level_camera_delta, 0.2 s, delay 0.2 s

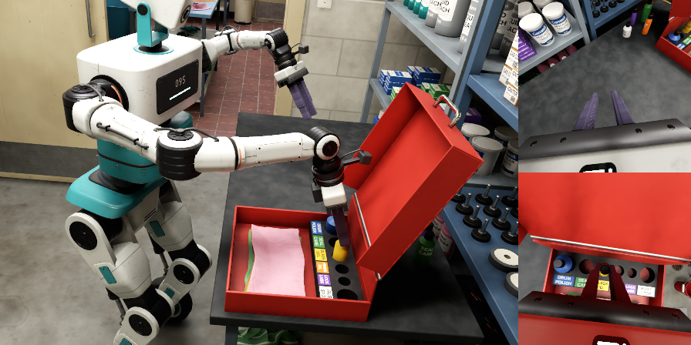R 262 683 881, 35 94 -1, -2 0 -100, 21. L 217 599 1409, 50 81 -30, -52 0 -85, 32. Base. Camera 780, 4 51 86, 100 -9 0

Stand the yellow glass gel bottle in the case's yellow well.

R500508501500500500494 L500500500 B500500500
